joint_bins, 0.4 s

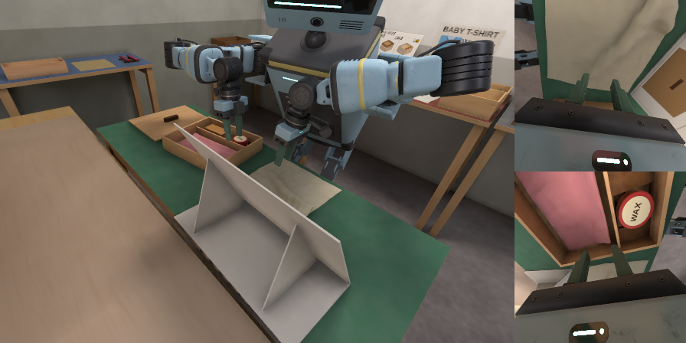R joints 128 43 -88 127 -87 83 -1, 415 -120 874, 7 15 -99, -100 7 -6, 40. L joints 152 32 -115 121 -75 61 -12, 433 89 872, 5 -16 -99, 100 -5 6, 40. Torso joints 308. Base. Camera 1010 393 1286, -67 -46 -58, -59 80 5

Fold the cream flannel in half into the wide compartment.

127 69 128 92 128 127 158 93 120 184 130 125 132 155 68 93 128 128 128 128
